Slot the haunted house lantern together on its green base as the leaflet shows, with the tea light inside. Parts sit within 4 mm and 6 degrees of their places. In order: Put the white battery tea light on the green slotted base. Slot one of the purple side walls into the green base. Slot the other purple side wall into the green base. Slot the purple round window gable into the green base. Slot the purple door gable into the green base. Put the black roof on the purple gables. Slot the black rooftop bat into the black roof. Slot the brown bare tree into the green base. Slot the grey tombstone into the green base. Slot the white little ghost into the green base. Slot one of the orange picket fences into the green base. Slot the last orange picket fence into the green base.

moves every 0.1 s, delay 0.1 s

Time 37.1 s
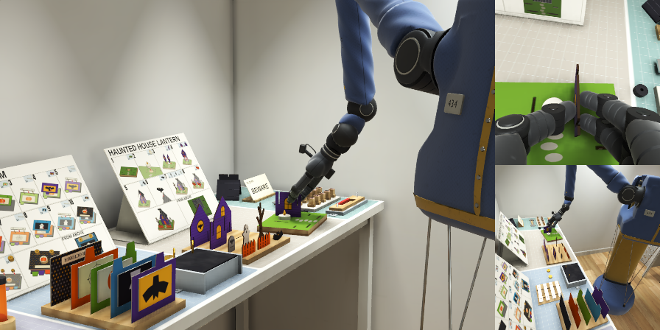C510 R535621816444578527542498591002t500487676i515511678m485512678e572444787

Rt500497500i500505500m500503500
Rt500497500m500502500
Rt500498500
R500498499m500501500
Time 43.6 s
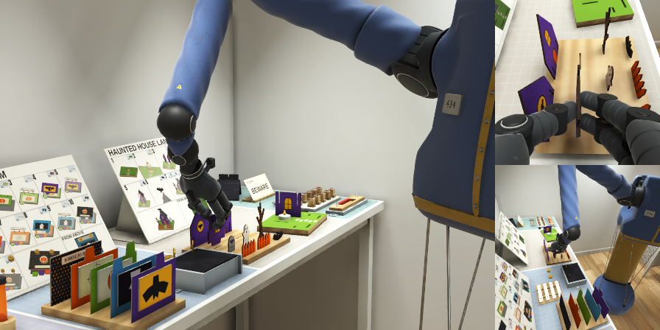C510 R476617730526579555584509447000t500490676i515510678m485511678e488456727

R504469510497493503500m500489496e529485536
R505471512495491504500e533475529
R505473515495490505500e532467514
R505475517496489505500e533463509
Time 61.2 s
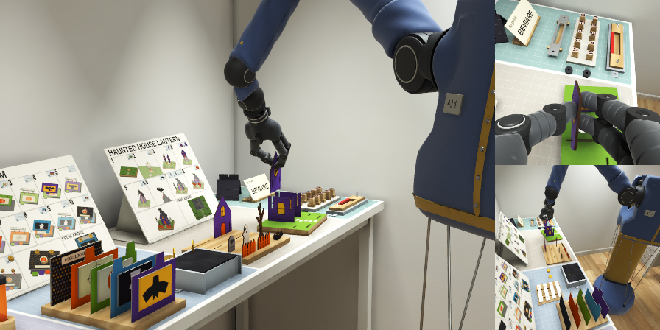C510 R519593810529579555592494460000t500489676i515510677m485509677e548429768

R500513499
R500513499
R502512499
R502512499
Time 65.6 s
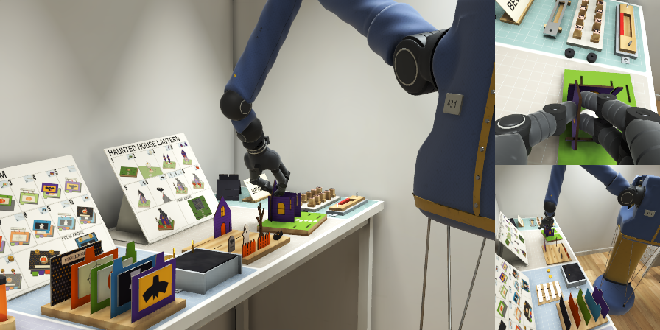C510 R519614810530578555592492461000t500489676i515510677m485510678e538448776

Rt500497500i500503500m500503500
Rt500496500i500504500m500504500
hold
Ri500503500m500504500
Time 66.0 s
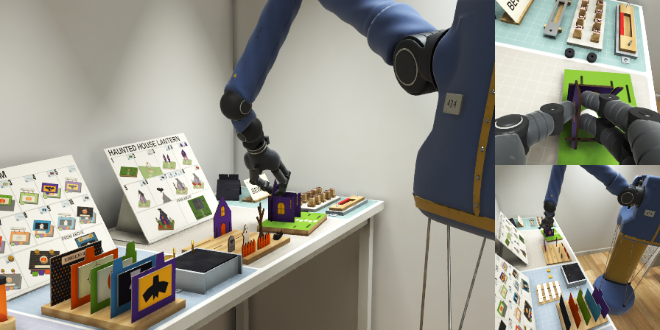C510 R519614810530578555592492461005t500485676i515513678m485513678e538448776

Rt500498500i500502500
R502498500i500502500
R502497500
R501491499
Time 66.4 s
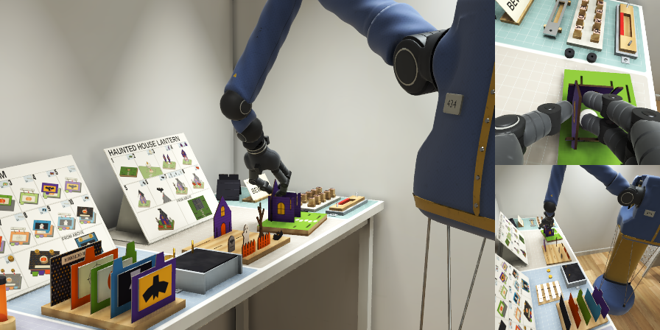C510 R519614810530578556592492461011t500482676i515516678m485516678e538448776

R501483499
R500470497500500503500
R498459494500500506500
R495456488499498512500
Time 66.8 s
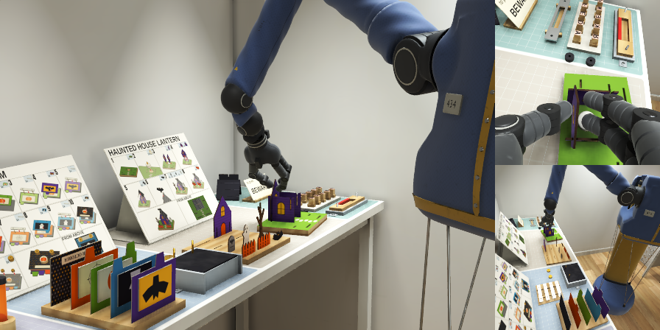C510 R519608809529578556592494461012t500482676i515516678m485516678e541441773

R492460481498496518500
R490467478497495522500
R488473477497495523500
R486477475496495523500
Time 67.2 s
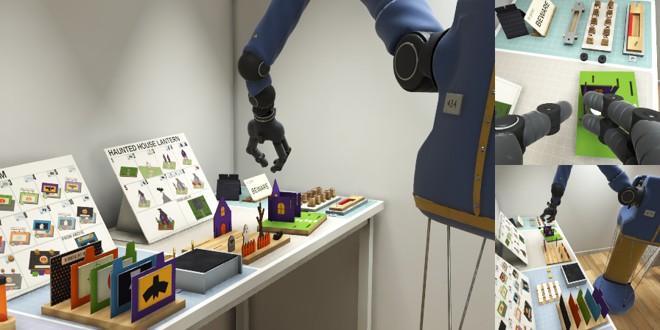C510 R515591802507583555593515466012t500482676i515517678m485517678e560423768

R484480473496495523500
R479480468495496522500
R474480463494497519500
R468483459494498514500
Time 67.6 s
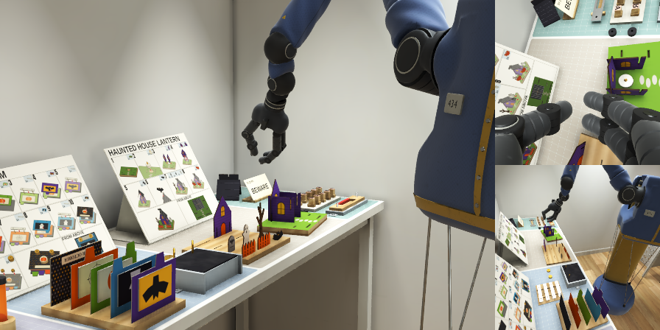C510 R506582791475583550585543470012t500482676i515517678m485517678e582417770

R462488456494500510500
R464496462495502501500e471512505
R472502474497504492500e456512501
R478505481499505487500
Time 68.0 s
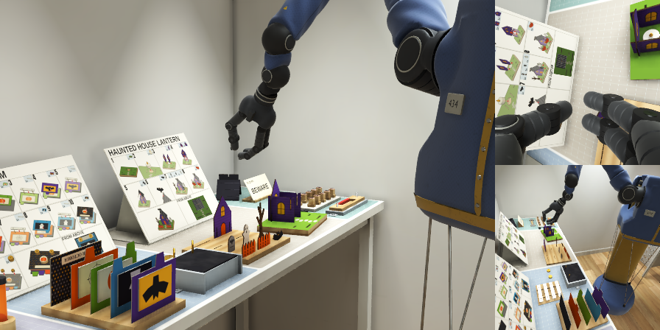C510 R492577774465583544579551466012t500482676i515517678m485517678e580418771

R484506486501505485500
R488507490501505484500
R491507493502505484500
R493508495502505485500
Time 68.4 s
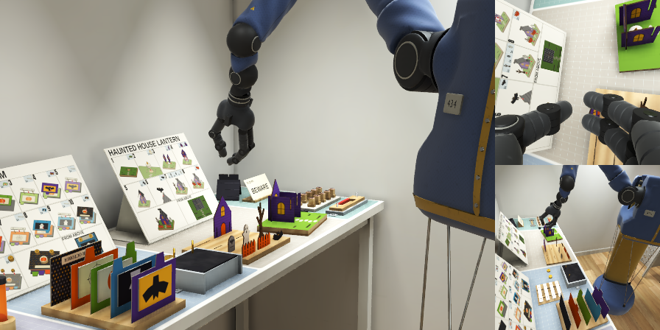C510 R484581768487588545585533459012t500482676i515517678m485517678e557421766

R494509495502505485500
R494511496502505485500
R494512496503505486500
R495513497503504487500
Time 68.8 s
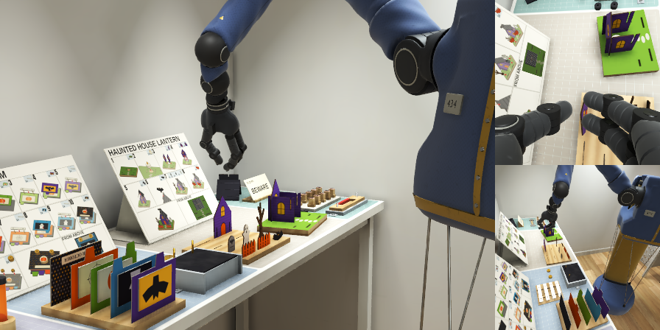C510 R482585766510587548587515454012t500482676i515517678m485517678e536427759

R496514497502504488500
R497520498502504489500
R497527498502503489500e459540493
R498528498501502491500e466541499
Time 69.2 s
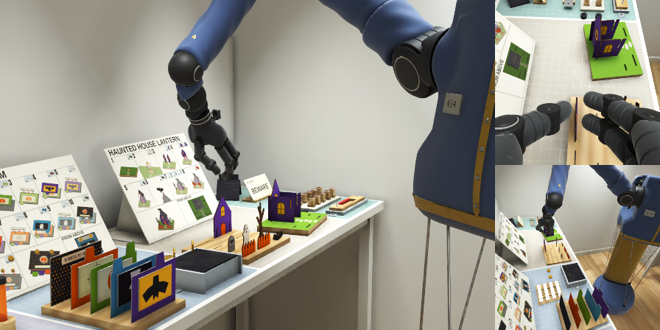C510 R480592765529582549586500449012t500482676i515517678m485517678e518436751

R500523500501502496500e475523492
R502514500e483507486
R503505499e491503491
hold
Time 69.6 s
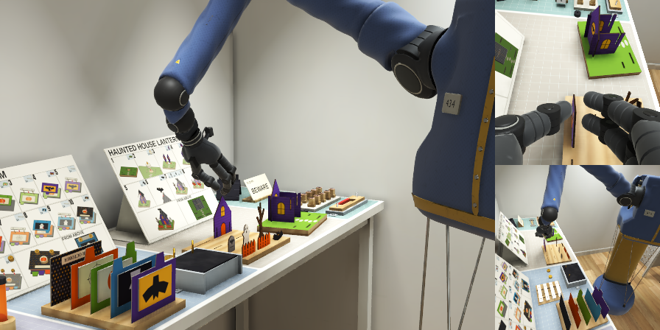C510 R479603765538578550584494446012t500482676i515517678m485517678e507446747

hold
hold
hold
R500507499
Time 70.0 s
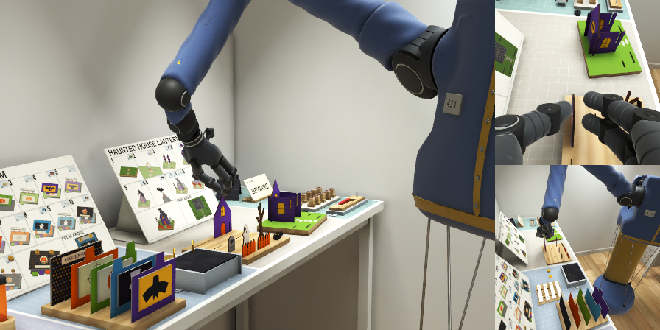C510 R479603765537578550584494446012t500482676i515517678m485517678e506446747

R499516500
R500523500
R501525500
R502522499
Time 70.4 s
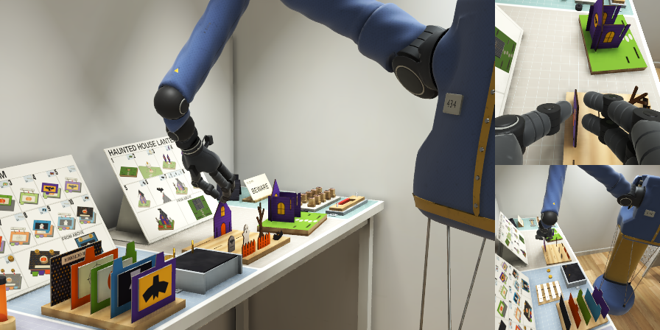C510 R478610765537578550584494446012t500482676i515517678m485517678e503450747

R502516499t500503500i500497500m500496500
R502508499t500504500i500496500m500495500
R501502499i500496500m500495500
R501499499t500504500i500496500m500495500
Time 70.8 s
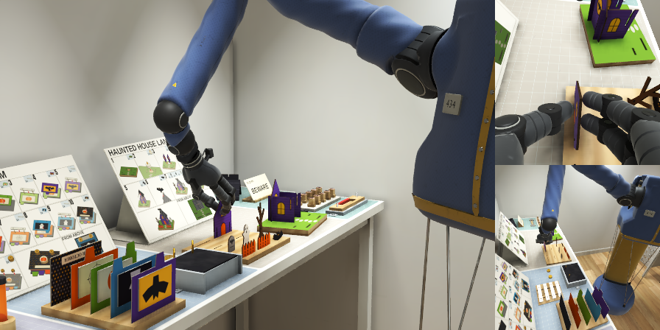C510 R479617765537578550584494446008t500484676i515515678m485514678e500456747

Rt500504500i500496500m500495500
Rt500504500i500496500m500495500
Rt500499500i500496500m500500499
R501498499t500502499i500499499m500496498
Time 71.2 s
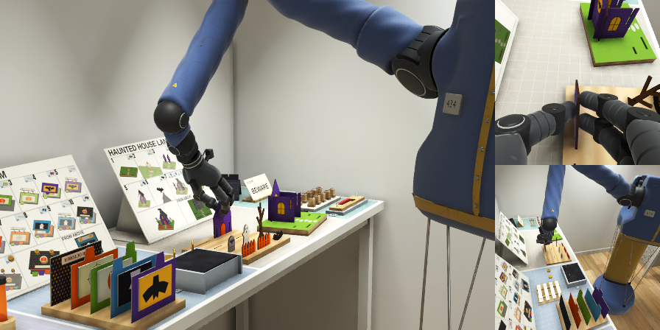C510 R479618765537578550584494446000t500487677i515510678m485510679e500456747

R501494499t500508497i500496498m500493497
R501488499t500513494i500493496m500490496
R502479500500499501500m500490496
R503473500500499502500t500512495i500492497m500489496e512482501
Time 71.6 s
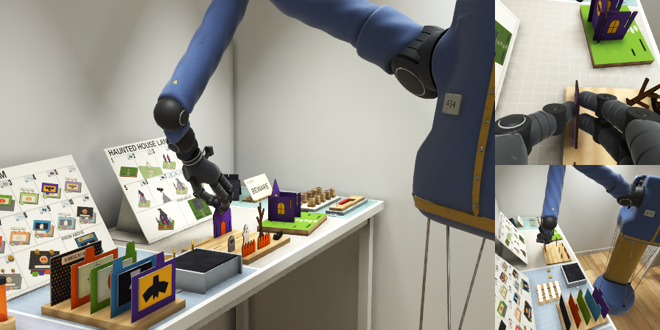C510 R478615765537579550584494447000t500489676i515509677m485510678e501455747

R504473502499498506500t500511495e518473501
R506475504498497510500e524466501
R507476507498496512500e529463502
R508479507498496513500e534470510
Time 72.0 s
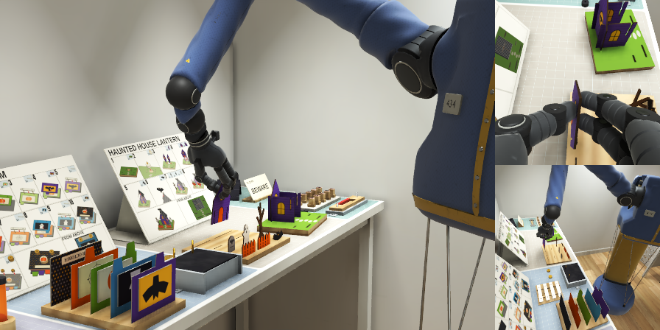C510 R480604766526583549587503450000t500489676i515509678m485509678e510442748

R509482507498496514500e539479519
R510485508498495514500
R511485509499495514500
R513484510499496514500
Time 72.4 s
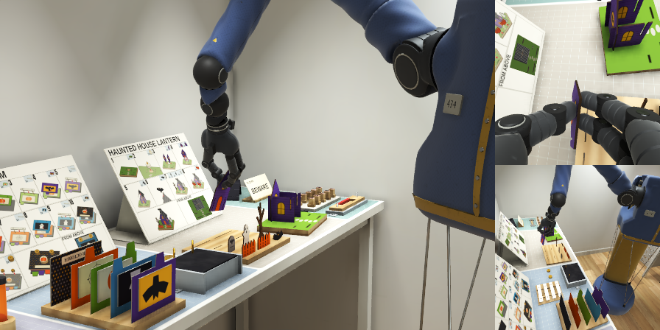C510 R482598770505588548588519455000t500489676i515509678m485509678e527430754

R514483510499496514500
R516482512499495513500
R523477518500495511500
R531473523501495509500
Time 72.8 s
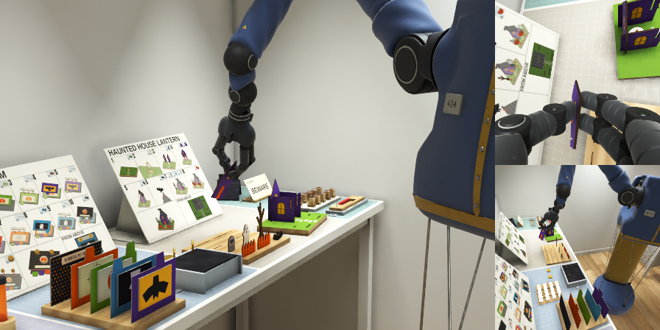C510 R488591775485587546585535461000t500489676i515509678m485509678e547422761

R538470527503496505500e557475500
R544469530504498500500e549475492
R547471531504500493500e535476485
R549475531504501487500e518478481
